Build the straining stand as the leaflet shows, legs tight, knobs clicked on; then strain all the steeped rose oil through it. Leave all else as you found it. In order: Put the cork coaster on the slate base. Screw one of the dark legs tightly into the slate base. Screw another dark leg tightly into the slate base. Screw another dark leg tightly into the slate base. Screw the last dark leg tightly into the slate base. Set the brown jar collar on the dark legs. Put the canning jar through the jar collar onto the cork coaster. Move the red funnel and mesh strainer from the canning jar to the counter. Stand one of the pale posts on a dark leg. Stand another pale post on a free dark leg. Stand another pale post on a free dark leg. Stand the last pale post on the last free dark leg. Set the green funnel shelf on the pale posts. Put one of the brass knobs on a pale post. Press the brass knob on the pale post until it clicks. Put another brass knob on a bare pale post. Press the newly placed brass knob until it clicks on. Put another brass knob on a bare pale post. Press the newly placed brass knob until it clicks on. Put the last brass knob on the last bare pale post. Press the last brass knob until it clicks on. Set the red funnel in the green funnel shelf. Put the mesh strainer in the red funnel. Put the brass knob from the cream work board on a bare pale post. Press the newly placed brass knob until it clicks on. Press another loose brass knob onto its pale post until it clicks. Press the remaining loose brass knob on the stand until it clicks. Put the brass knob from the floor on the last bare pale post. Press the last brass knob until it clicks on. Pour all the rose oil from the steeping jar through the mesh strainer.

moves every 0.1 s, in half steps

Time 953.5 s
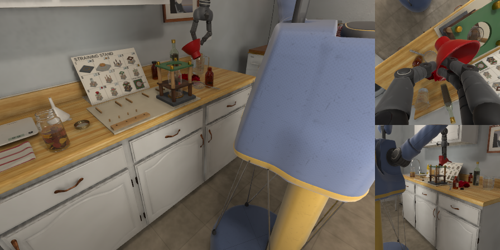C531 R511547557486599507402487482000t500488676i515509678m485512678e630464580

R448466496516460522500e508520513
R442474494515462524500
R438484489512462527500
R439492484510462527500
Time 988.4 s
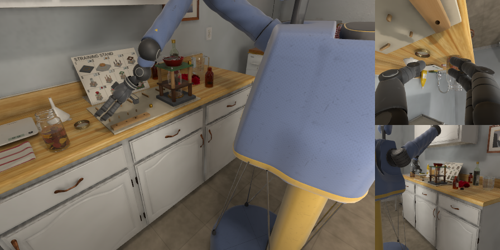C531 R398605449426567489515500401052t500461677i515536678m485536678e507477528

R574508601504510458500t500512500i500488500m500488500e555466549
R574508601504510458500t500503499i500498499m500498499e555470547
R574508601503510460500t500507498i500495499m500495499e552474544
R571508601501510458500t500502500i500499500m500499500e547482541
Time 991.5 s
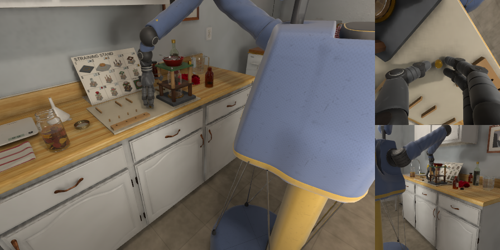C531 R439622506499600497493497400030t500473677i515525678m485525678e525480556

R501510498
R501510498
hold
R501496496
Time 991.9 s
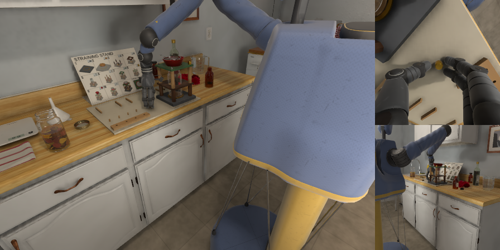C531 R439623507499600497493497400029t500474676i515525678m485525678e524481556

hold
hold
R501498498
hold
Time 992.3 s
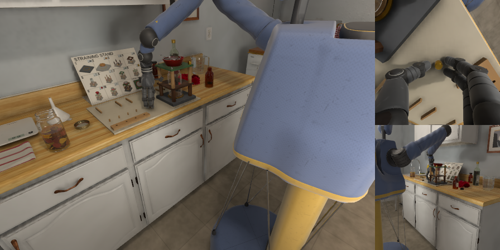C531 R440623506499600497493497400030t500473677i515525678m485525678e524481556

hold
Rt500505500i500495500m500496500
hold
Rt500505500m500495500
Rt500505500i500495500m500495500
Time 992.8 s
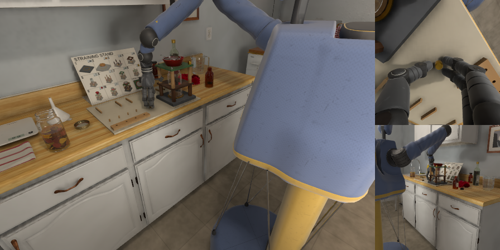C531 R440623507499600497493497400021t500478677i515521678m485521678e525481557

Rt500505500i500495500m500496500
Rt500505500i500495500m500495500
Rt500505500i500495500m500495500
Rt500505500i500495500m500495500
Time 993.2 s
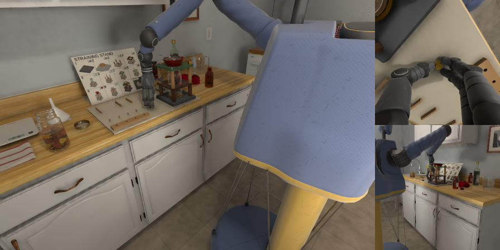C531 R440623506499600497493497400011t500482677i515515678m485516678e524481557

Rt500502500i500495500m500495500
Rt500503498i500498499m500498499
Rt500508496i500495497m500495497
Rt500514494i500492496m500492496
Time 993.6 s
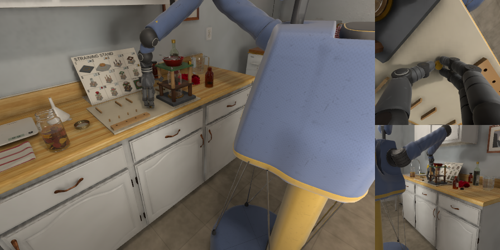C531 R440623506499600497493497400008t500484676i515513677m485515678e524481556

Rt500514494i500491496m500490496
Ri500492497
R500486497500498500500t500512495
R501466496
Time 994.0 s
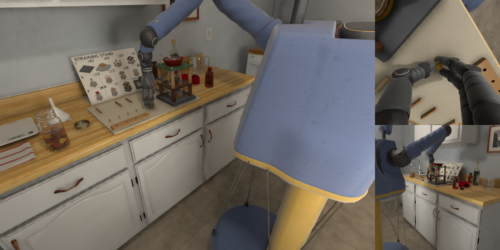C531 R439622506499600497493497400006t500485676i515513677m485515678e525480557

R502440494500490500500
R503416492500480500500e524452481
R507396490500468500500e536434472
R516380489500458500500m500488496e547424468
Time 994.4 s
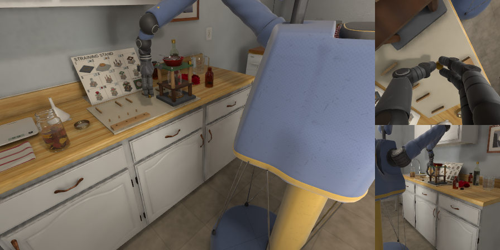C531 R441604505500600497510497401005t500486676i515511677m485515678e531470553

R528374489501448498500e557422468
R539376492500438497500e564420465
R550382493500432497500e571420466
R559386495498426499500e581422466
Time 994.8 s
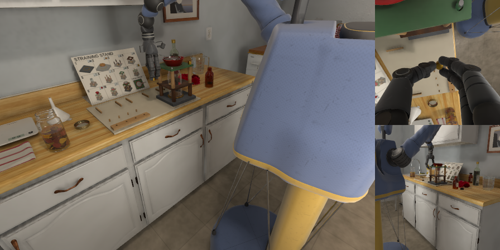C531 R449579504501600497553497415005t500486676i515511677m485515678e545453546

R570396497500422497500e582440484
R576414505500422497500e576466505
R575440514500432497500e566490532
R569468522500446497500e555500534
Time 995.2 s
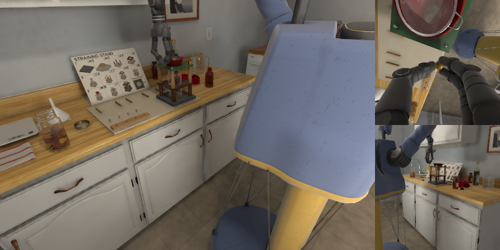C531 R465563507503600498588496452005t500486676i515511677m485515678e563443547

R555490524500462497500
R538504519501474498500e526506522
R526506509501486498500e510512523
Re499512514
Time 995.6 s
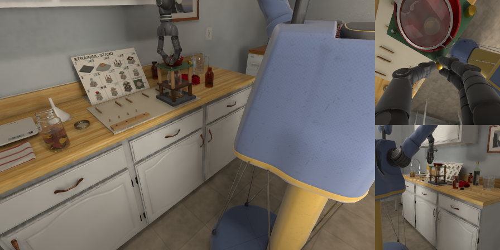C531 R472563511504600499594496467005t500486676i515511677m485515678e570444552

hold
R500498497501500498500
hold
hold
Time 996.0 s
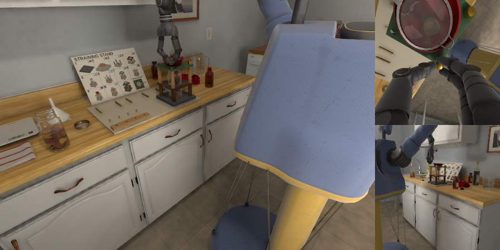C531 R472563511505600499594495468005t500486676i515511677m485515678e570445552

Rt500511496i500494498m500488495
hold
hold
R501500498504500501500
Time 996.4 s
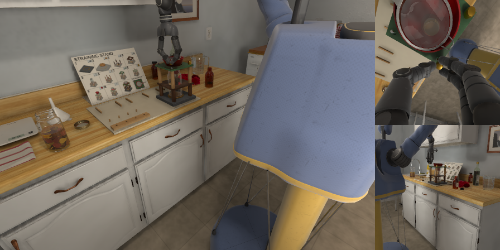C531 R472563511505600499594495467005t500486676i515511677m485515678e570445552

R501504498509500502500
R500506500513500502500
R502506501516500502500
R502506501513500502500
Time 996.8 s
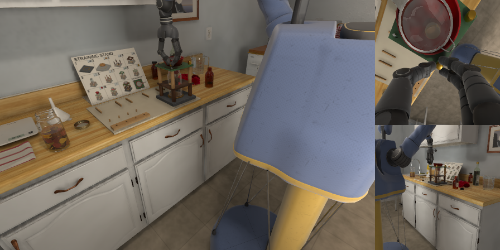C531 R472565512503600508594500467005t500486676i515511677m485515678e568442548

R500506500510500503500
R500508500
R500510497
R501510496
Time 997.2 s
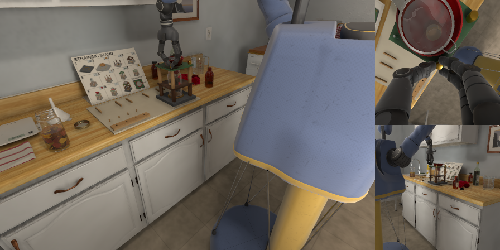C531 R472567513502599511594501467005t500486676i515511677m485515678e566442547

R501508496
R502508497m500487495
R502510497
R501510496
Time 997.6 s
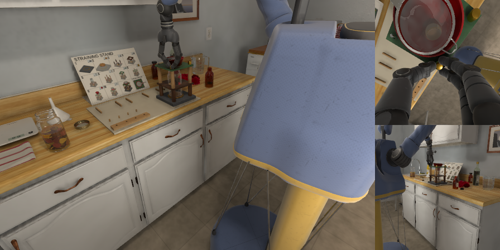C531 R472569512502599511594502467005t500486676i515511677m485515678e565443548

R500496497
hold
hold
hold
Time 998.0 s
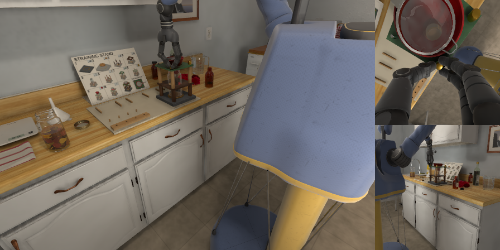C531 R472569513502599511594502467004t500486676i515511677m485515678e565443548

hold
hold
Rt500506497i500497499m500493497
Rt500501500i500499500m500499500
Rt500499500i500501500m500501500
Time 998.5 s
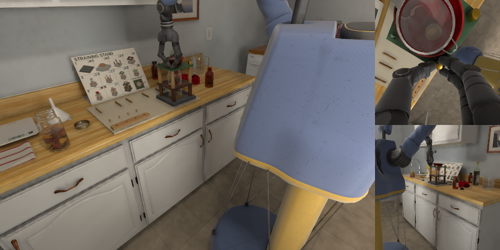C531 R472569513502599511594502467006t500485676i515512677m485515678e565443548

Rt500497500i500503500m500503500
Rt500496500i500504500m500504500
Rt500492500i500509500m500507500
Rt500490500i500514501m500511500
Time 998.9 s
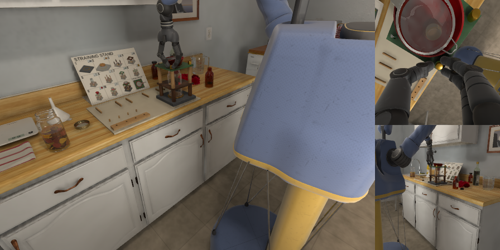C531 R472569513502599511594502467017t500479676i515517677m485521678e565443548

Rm500509500
Ri500506500m500504500
Ri500501500m500499500
Rm500498500
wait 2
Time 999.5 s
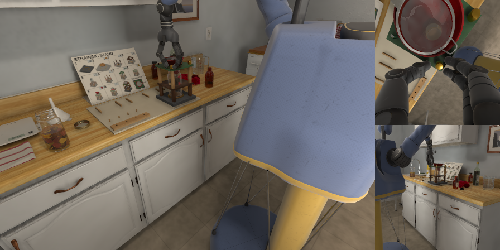C531 R472569513502599511594502467030t500473676i515525678m485526678e565443548

R504478495
R509462494499500502500
R526468489494500505500
R541490486490498507500
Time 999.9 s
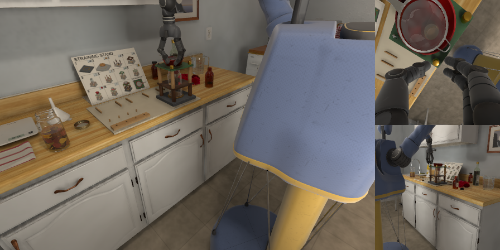C531 R475564511500600509594503467030t500473676i515525678m485525678e571442549

R540502487488498509500
R528502489491500506500e540516537
R514500491e521508518
R503498492499500502500e507504508
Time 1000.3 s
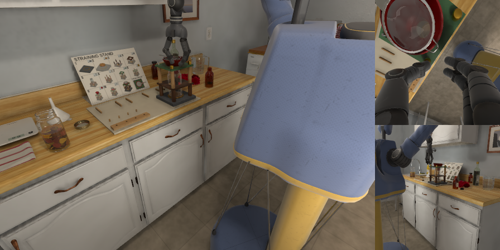C531 R480564510496600503594505467030t500473676i515525678m485525678e579445556

R499498494
R501498498500500500500
hold
hold
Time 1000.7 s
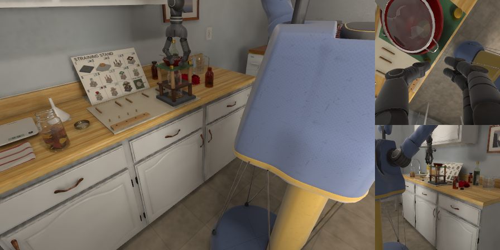C531 R480565510496600503594505468030t500473676i515525678m485525678e579445557

R501500496
R501504496
R501508496
R501510498
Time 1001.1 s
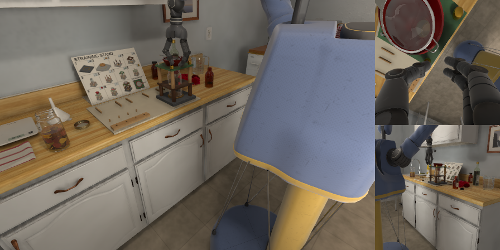C531 R480566510496600503594505468030t500473676i515525678m485525678e579445557

R502512497
R502516497
R501520498t500499501
R501522498t500498502
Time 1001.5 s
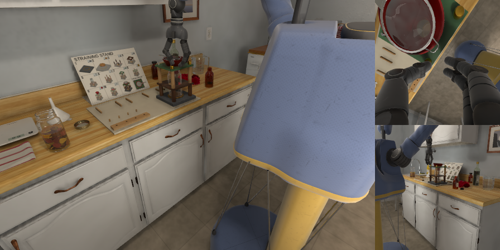C531 R480566510494600504594507468028t500475675i515525678m485525678e579445558

hold
R501496498500500497500t500497503
hold
Rt500498502
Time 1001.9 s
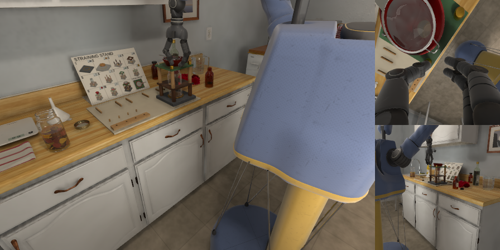C531 R480566510494600504594507468031t500472677i515525678m485525678e579446558

hold
Rt500501500
R501502496t500501500
R502494497498500496500
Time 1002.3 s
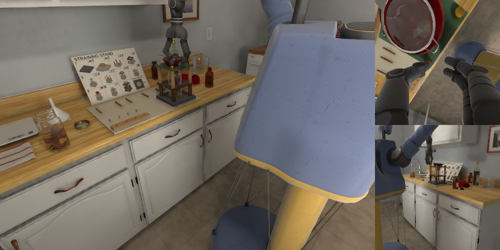C531 R480566510494600504594506468030t500472677i515525678m485525678e579446558

R504476498t500501500
R512456501
R527442508t500500499e537506520
R546444519e553514533
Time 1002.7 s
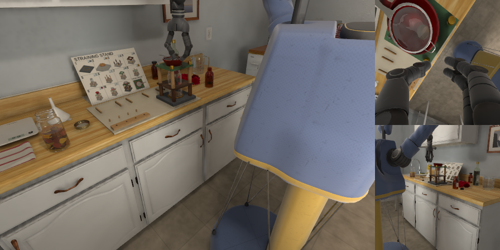C531 R484557512496600503594505468030t500473677i515525678m485525678e584445559

R562466534
R572488544
R571508549
R563520550e564524535
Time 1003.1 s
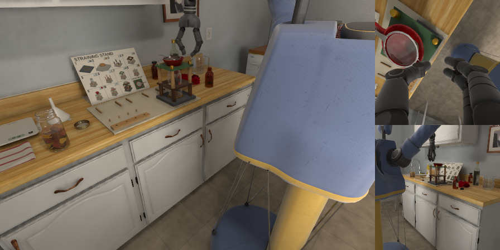C531 R498556522495600503594505468030t500473676i515525678m485525678e599449567

R547530548
R531530541
R520528530
R511518518
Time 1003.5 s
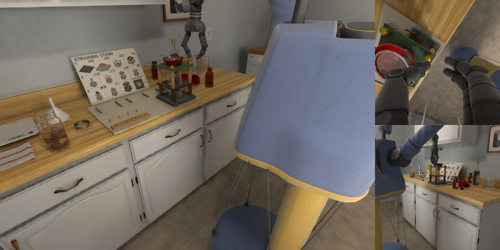C531 R504562530496600503594505468030t500473676i515525678m485525678e607454573

R505508506
hold
hold
hold
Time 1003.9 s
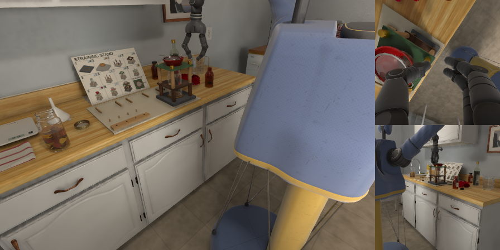C531 R504563531496600503594505468030t500473676i515525678m485525678e607455574

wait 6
R501496496
hold
hold
hold
R501500496
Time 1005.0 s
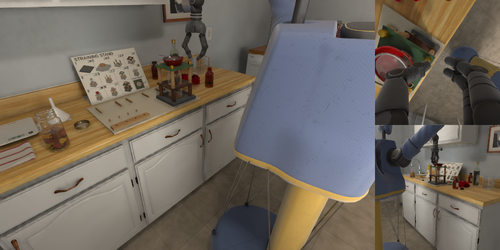C531 R504562531496600503594505468030t500473676i515525678m485525678e607455574

R501506496
R500508497
R500510497
R502510497499500502500
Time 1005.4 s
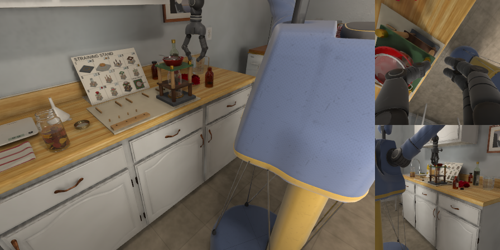C531 R504565531496600503594505467030t500473676i515525678m485525678e606456574

R502510497
R501508498
R500512497
R502516497t500499501
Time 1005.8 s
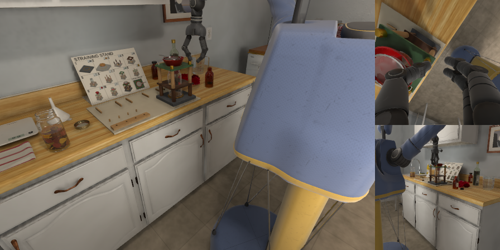C531 R504566531494600503594506467029t500474675i515525678m485525678e607457576

R502518497e494520518
Rt500498502e492520517
R503516500500500497500
Rt500497503
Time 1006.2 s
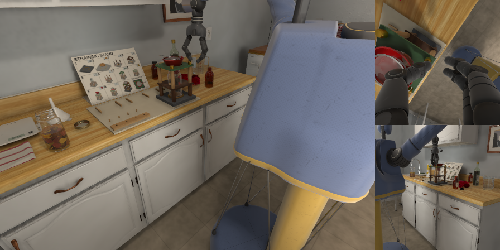C531 R504566531493600503594508468028t500475675i515525678m485525678e607459577

hold
R502508497t500496503
R500492500499498494500
R493474510499494494500
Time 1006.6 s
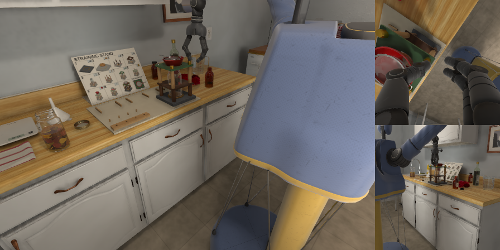C531 R504565532494600503595507469031t500472678i515525678m485525678e608459577

R481454526498488496500
R472450544500484497500t500501499e503488490
R464462561501482498500t500502498e498492493
R458480569501480498500e487500500
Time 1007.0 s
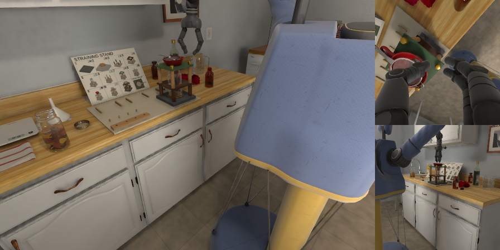C531 R497557542495600502598505480030t500472677i515525678m485525678e607456575

R456498572500480500500e480508507
R453508565502480501500
R453514552502482501500
R458518536502486501500
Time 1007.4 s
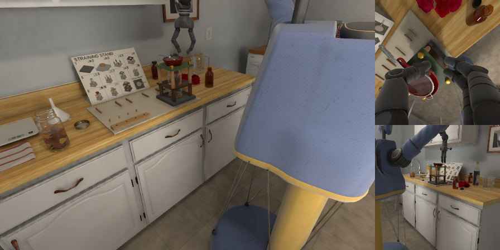C531 R488559555495600500600505493030t500473676i515525678m485525678e601458576

R466520519502490501500
R478514506
R490506500
hold
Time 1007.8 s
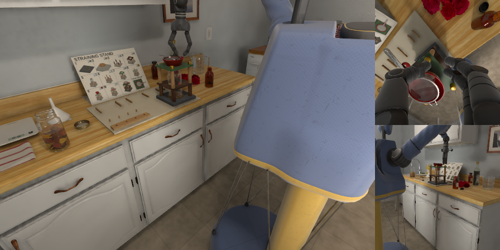C531 R483562557495600500600505497030t500473676i515525678m485525678e596459576

R502498497502500501500
R501498496
hold
hold
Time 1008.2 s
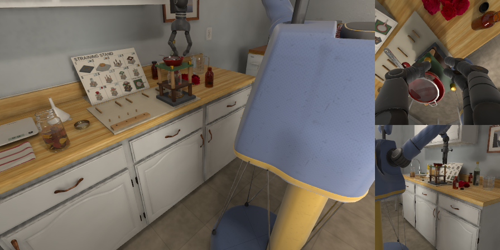C531 R483562557495600501600505497030t500473676i515525678m485525678e597459576

hold
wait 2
R501502496
R501508496
R500510497
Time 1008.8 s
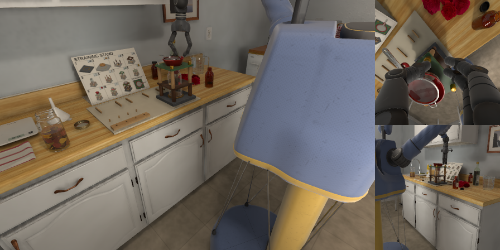C531 R483563557495600501600505497030t500473676i515525678m485525678e596460577

R500510497
R501510496502500501500e499504504
R501510496e500504503
R501508496
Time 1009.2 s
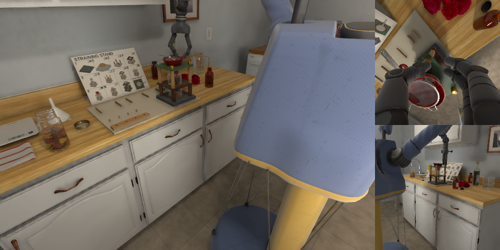C531 R483565557494600501600506497029t500473676i515525678m485525678e596460577

R501510496
R502516497t500499501
R502520497
R502520497
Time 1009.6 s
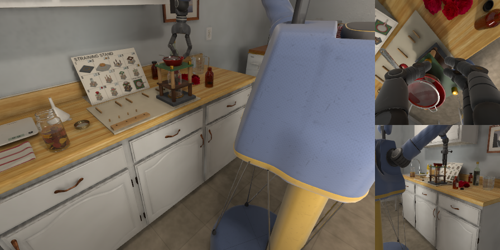C531 R483566557492600502600508497029t500474675i515525678m485525678e597461578

Rt500498502
Rt500498503
hold
hold
R502500497499498494500t500497503
